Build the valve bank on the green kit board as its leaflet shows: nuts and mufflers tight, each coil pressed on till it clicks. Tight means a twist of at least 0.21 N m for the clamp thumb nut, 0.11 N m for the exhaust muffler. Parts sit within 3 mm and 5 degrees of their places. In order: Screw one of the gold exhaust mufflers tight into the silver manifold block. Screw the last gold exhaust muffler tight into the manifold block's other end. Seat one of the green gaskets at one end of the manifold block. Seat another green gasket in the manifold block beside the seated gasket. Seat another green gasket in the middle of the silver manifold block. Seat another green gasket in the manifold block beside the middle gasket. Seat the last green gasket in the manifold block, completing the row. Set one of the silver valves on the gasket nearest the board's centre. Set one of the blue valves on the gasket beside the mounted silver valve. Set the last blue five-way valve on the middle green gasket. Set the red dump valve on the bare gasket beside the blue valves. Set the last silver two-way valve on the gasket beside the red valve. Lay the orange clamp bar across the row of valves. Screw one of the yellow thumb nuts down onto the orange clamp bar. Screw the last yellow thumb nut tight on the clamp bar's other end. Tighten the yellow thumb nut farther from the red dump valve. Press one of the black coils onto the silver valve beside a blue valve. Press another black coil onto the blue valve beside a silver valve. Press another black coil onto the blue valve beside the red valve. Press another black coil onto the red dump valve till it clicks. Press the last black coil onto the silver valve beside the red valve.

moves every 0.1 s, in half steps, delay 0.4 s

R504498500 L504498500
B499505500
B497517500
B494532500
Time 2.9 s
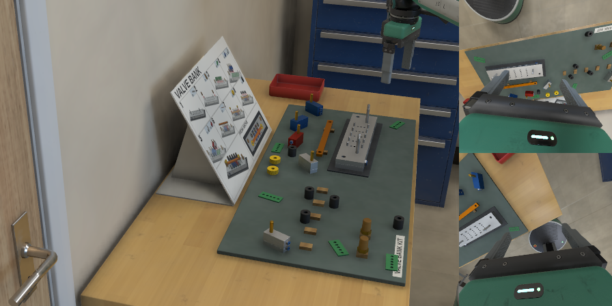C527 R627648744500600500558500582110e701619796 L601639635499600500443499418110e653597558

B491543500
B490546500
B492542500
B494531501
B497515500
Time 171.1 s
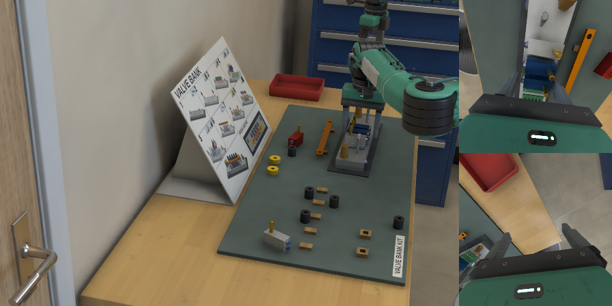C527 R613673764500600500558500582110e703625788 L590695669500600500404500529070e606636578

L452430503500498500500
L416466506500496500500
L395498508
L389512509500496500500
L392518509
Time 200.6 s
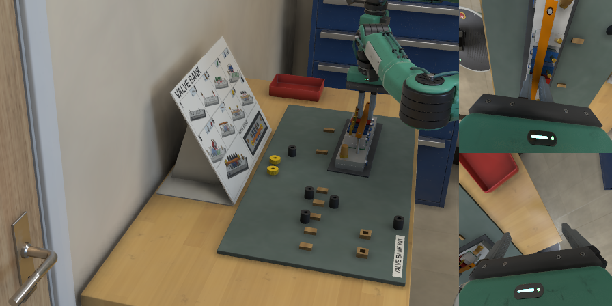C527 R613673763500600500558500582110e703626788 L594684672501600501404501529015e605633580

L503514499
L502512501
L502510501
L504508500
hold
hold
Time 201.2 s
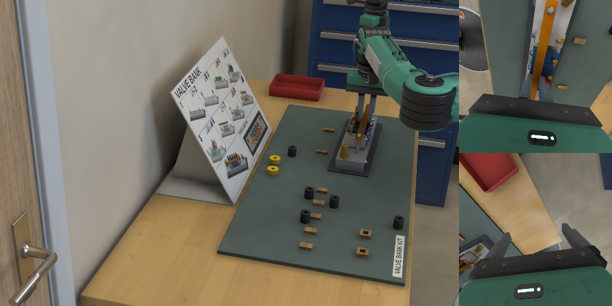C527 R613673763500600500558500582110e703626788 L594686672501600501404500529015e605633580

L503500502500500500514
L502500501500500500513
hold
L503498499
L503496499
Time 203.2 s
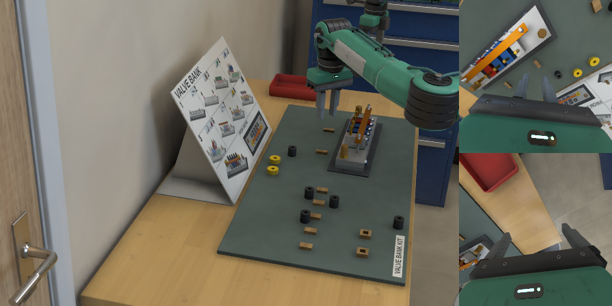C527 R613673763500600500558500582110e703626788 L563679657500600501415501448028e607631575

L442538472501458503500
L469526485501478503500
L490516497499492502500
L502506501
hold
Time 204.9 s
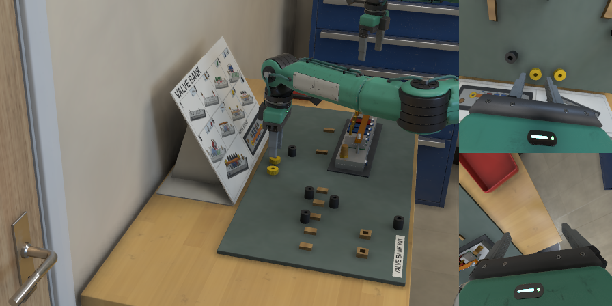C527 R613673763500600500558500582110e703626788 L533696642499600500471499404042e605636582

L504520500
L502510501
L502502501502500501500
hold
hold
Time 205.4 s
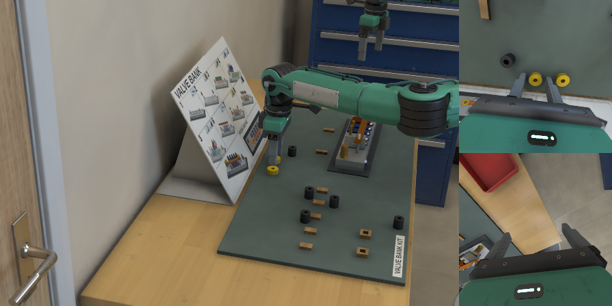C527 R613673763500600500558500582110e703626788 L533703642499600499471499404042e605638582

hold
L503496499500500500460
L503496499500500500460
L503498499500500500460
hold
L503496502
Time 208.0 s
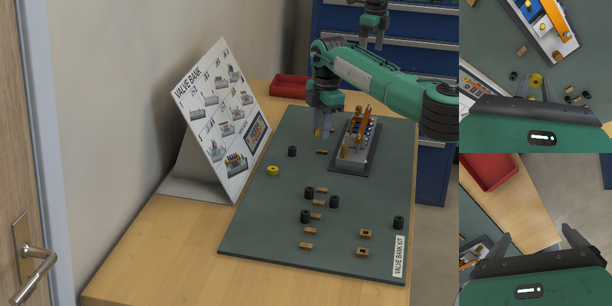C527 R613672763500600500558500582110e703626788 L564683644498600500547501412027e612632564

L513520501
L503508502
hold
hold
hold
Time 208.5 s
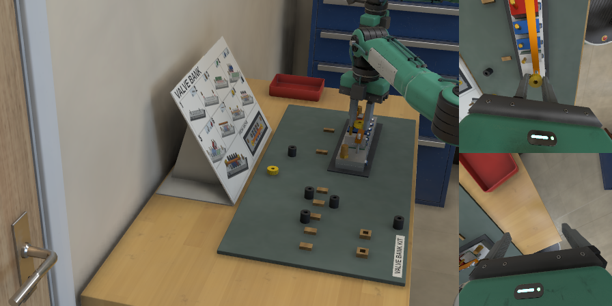C527 R613672763500600500558500582110e703626787 L584678644499600500584501446027e616631557

hold
hold
hold
hold
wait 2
L504500500
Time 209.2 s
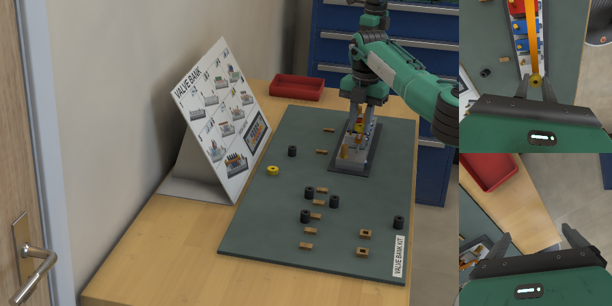C527 R613673763500600500558500582110e703626787 L585680645500600499585500447027e616631558

L504504500
L503508499
L503510499
L503514499
L503518499
L502512501
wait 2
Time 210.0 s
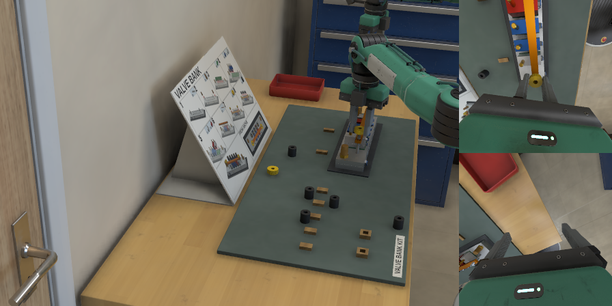C527 R613673763500600500558500582110e703626787 L585683645500600499585500447027e616631557

hold
L503502499500544500500
L503502499500588500500
L503502499500608500500e498498503
L503502499500610500500
L503502499500610500500
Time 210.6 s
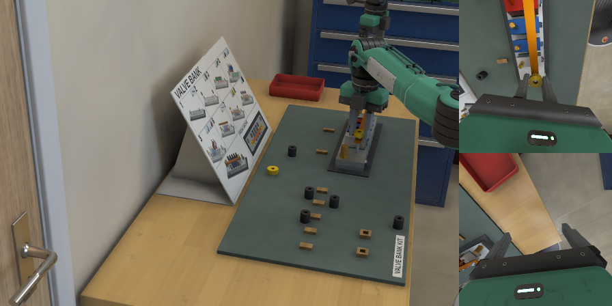C527 R613673763500600500558500582110e703626787 L585685644499600499585500447027e616632557

L503502499500610500500
L503502499500612500500e496498507
L503502499498612499500
L503502499498610499500
L503502499500610500500
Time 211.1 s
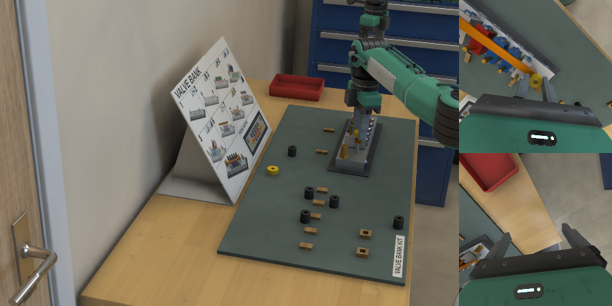C527 R613673764500600500558500582110e703626787 L585685645499600500511500401027e616632557

L503502499500610500500e497500505
L503502499499610502500
L503502499499610502500
L503502499498610499500
L503500499497610501500e496496503
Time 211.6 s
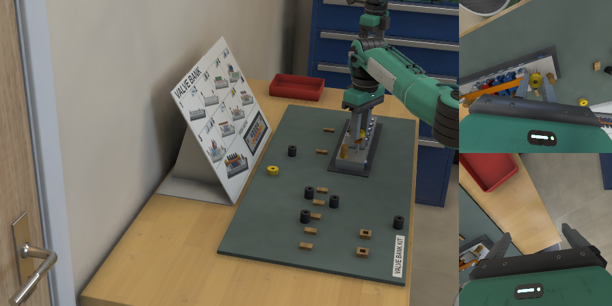C527 R613673764500600500558500582110e703626787 L585685645500600500422500438027e616632557

L503500499499610502500
L503500499500610500500
L503500499500610500500
L503500499499610502500
L503500499499612502500e497498505
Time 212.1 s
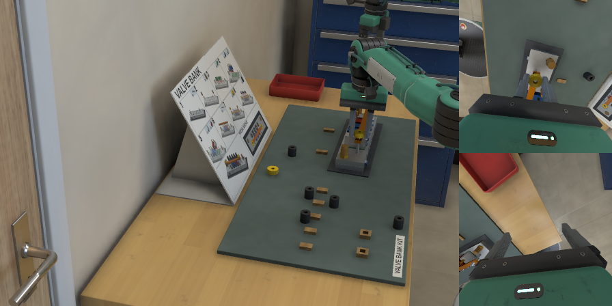C527 R613673763500600500558500582110e703626787 L585685645500600500405500532027e616632557

L503500499500612500500
L503500499500610500500
L503500499500608500500
L503500499500608500500e497498505
L502500501500610500500
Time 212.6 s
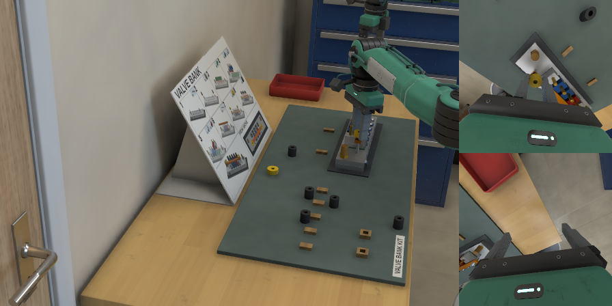C527 R613673763500600500558500582110e703626787 L585685645499600500477500597027e616632557

L502500501500602500500
L502500501500564500500
L503500499500524500500
hold
hold
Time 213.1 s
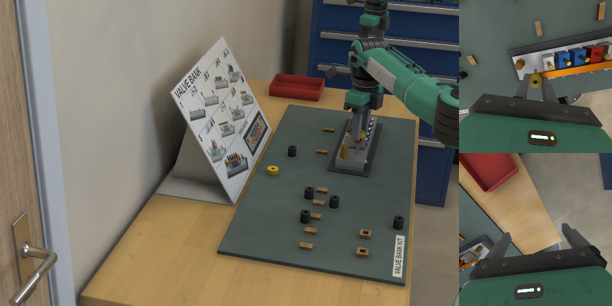C527 R613672763500600500558500582110e703626787 L585685645500600500562500578027e616631557

L502500501500500500515
L502500501500500500513
hold
hold
L504496500500492500500
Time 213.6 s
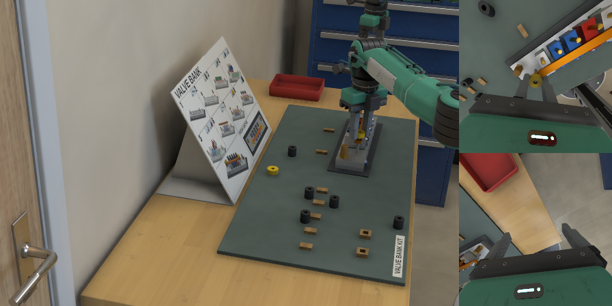C527 R613673764500600500558500582110e703626788 L585685644500600500587500549027e616632557

L504496500500454500500
L503498499499412502500e496494503
L502498501499392502500
L502496501500388500500
L502496501500388500500
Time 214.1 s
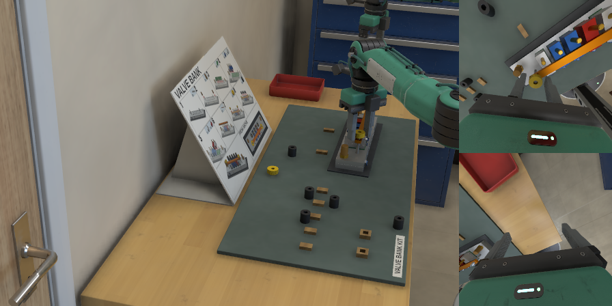C527 R613673763500600500558500582110e703626788 L585685645500600500586500550040e616632557

L503498499500388500500
L503498499500388500500e498500503
L503498499500388500500
L502498501500388500500
L503498502500388500500
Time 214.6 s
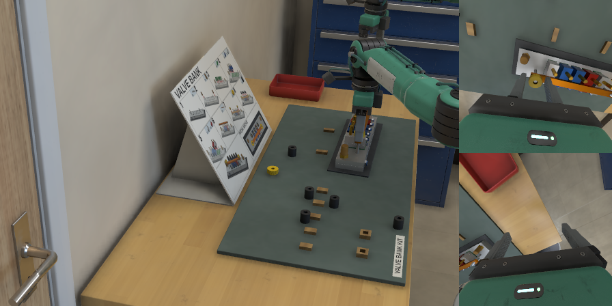C527 R613672764500600500558500582110e703626787 L585685645500600500512500599040e616632557

L503498502500388500500e496498507
L504498500500388500500
L503496499500388500500
L503498499500388500500
L502498501500390500500e496498503
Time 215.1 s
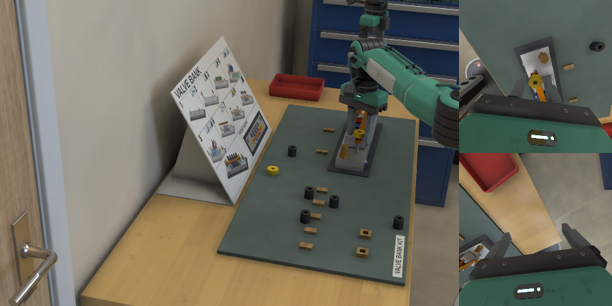C527 R613673763500600500558500582110e703626788 L585685644500600500428500569040e616632557

L502498501500390500500
L502494501500388500500
L503496499500388500500
L503498499500388500500
L503498499500388500500e497496505
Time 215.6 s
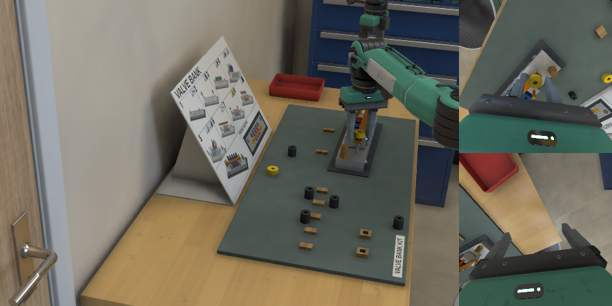C527 R613673763500600500558500582110e703626788 L585685645500600500406500465040e616632557

L503498502500388500500
L503498502500388500500
L504498500500388500500
L502496501500388500500
L502498501500388500500e497496501
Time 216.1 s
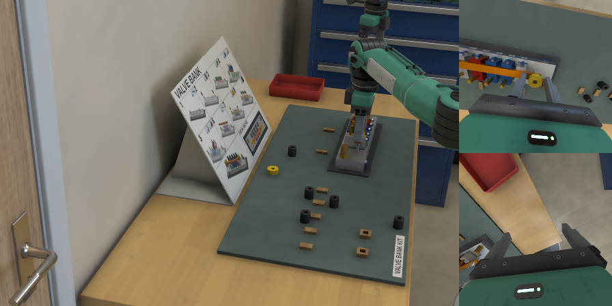C527 R613673763500600500558500582110e703626787 L585685644500600500482500402040e616632557

L503498499500388500500
L503496499499388502500
L503496499499396502500
L503498502502434501500
hold
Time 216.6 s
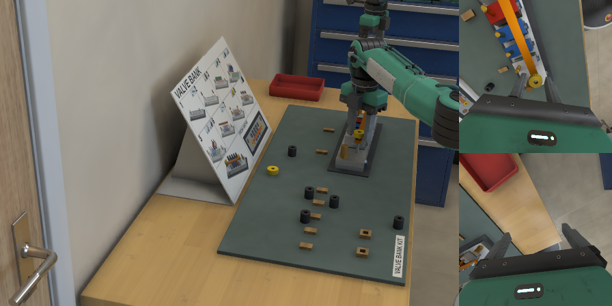C527 R613673763500600500558500582110e703626788 L585685645500600500575500434040e616632557

L502498501500496500500
hold
hold
L504498500500500500460
hold
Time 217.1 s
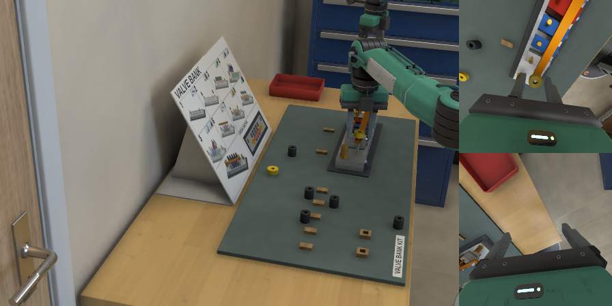C527 R613673763500600500558500582110e703626787 L585685645500600500600500498040e616632557

hold
hold
L503496499500508500500
L503496499500546500500
L503498499499588502500e497498505
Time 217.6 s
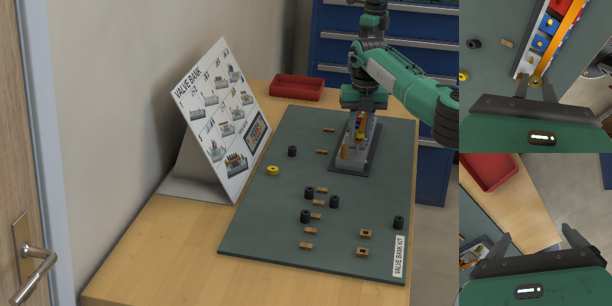C527 R613673763500600500558500582110e703626787 L585685645500600500600500499027e616632557

L503498499500608500500
L502498501500612500500
L502498501500612500500e497498501
L503496499500612500500
L503496499500612500500
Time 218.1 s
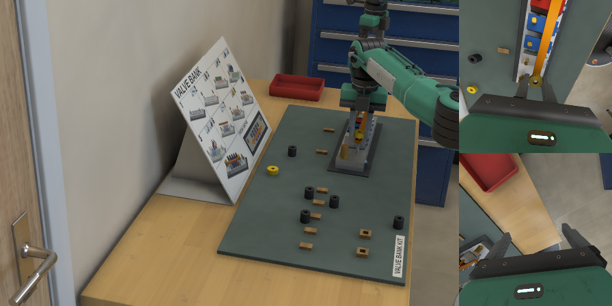C527 R613673764500600500558500582110e703626788 L585685645500600500594500467026e616632557

L503496499500612500500
L503496499500612500500e497496505
L503498499500612500500
L503498499500612500500
L503498499500612500500
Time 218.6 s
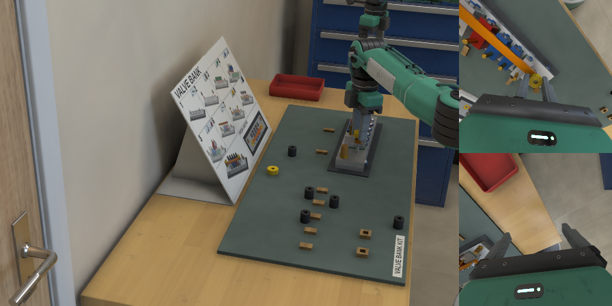C527 R613673764500600500558500582110e703627787 L585685645500600500520500402026e616632557

L503498499500612500500
L503498499500612500500e496498507
L503498499500612500500
L503498499500612500500
L503498499500612500500
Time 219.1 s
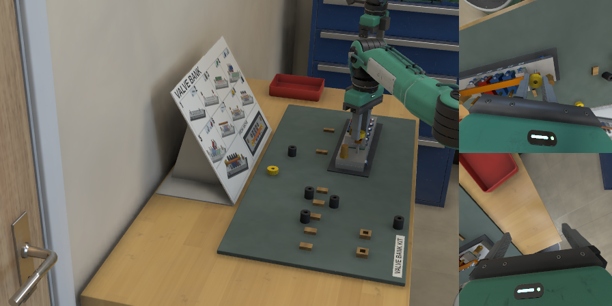C527 R613673764500600500558500582110e703626788 L585685645500600500434500425026e616632557

L503496499500612500500e496498507
L503496499499612502500
L503498499499612502500
L503498499500612500500
L503498499500612500500e496496503
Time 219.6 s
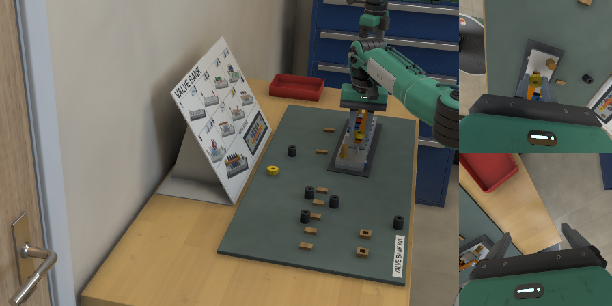C527 R613673764500600500558500582110e703626788 L585685645500600500404500528026e616632557

L503498499499612502500
L503498499499612502500
L503498499500612500500
L503498499500612500500e497496505
L503498499500612500500
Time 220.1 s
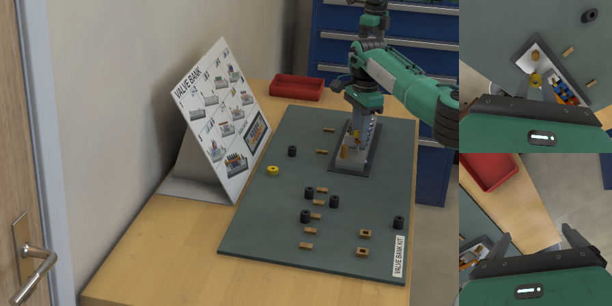C527 R613673764500600500558500582110e703626788 L585685645500600500474500597026e616632557

L503496499500604500500
L503496499499566502500
hold
L503496499500504500500
hold
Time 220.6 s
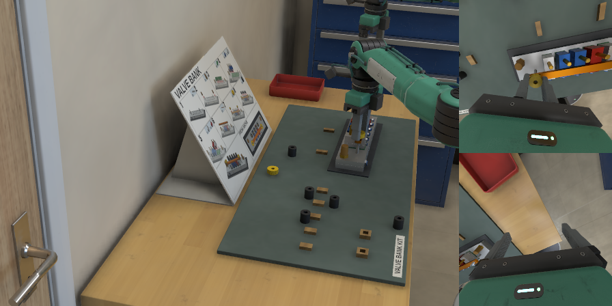C527 R613672764500600500558500582110e703626788 L585685645500600500569500572026e616631557

hold
L503496499500500500514
hold
hold
hold
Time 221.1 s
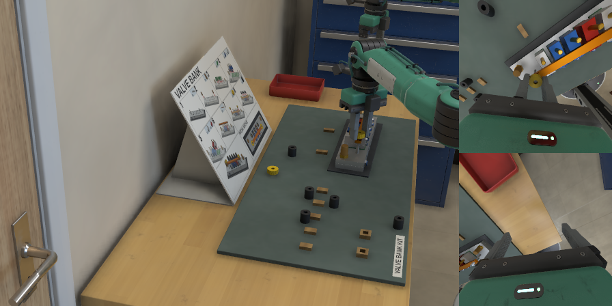C527 R613673764500600500558500582110e703626788 L585685645500600500587500549026e616632557

L503498502500492500500
L502498501500454500500
L502498501499412502500
L502498501499392502500
Re494502494 L503498502500390500500e497496505
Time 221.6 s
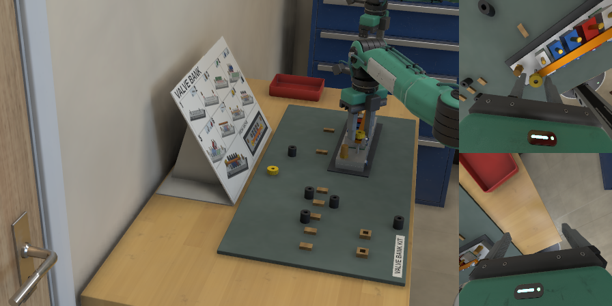C527 R613673763500600500558500582110e703626788 L585685644500600500587500549040e616632557

L503498502500388500500
L503496499500388500500
L503498499500388500500
L502498501500388500500e497498501
Re499498497 L503498502500388500500
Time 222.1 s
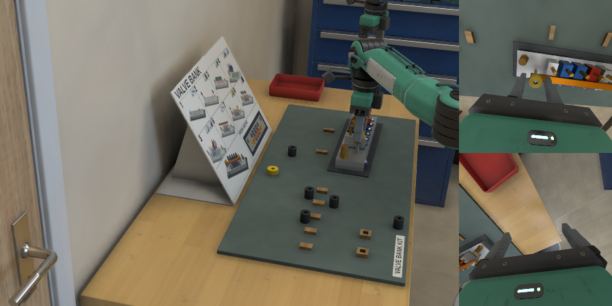C527 R613673763500600500558500582110e703626787 L585685645500600500523500597040e616632557

L502496501500388500500
L503496499500388500500
L503498499500388500500
L503498499500388500500
L504498500500388500500e496498507
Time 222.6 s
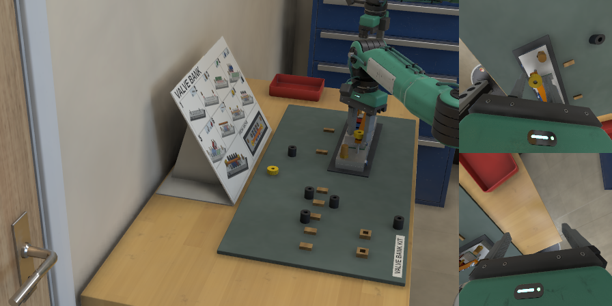C527 R613673764500600500558500582110e703626788 L585685645500600500428500569040e616631557

L503498502500388500500
L502496501500390500500
L503498499500388500500
L503498499500388500500e496500507
L502498501500388500500
